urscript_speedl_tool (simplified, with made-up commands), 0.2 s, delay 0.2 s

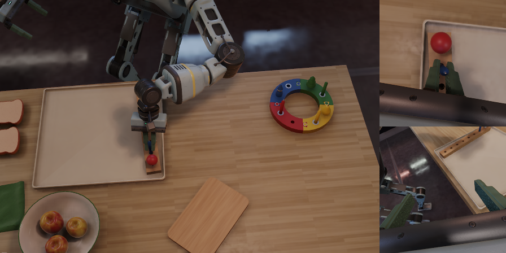R -572 1220 1212, 79 56 -25, -29 -2 -96, 110. L -168 1395 810, -4 91 -42, -100 0 8, 11. Base. Camera 1464, -2 84 54, 100 2 0

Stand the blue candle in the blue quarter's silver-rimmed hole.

right: speedl(in_tool([0.000, 0.000, 0.000, 0.00, 0.00, 0.00]), a=5)
right: rq_move(0)
left: speedl(in_tool([0.025, -0.001, -0.060, 0.00, 0.00, 0.00]), a=5)
left: rq_move(240)
set_base([0.000, 0.000, 0.00])
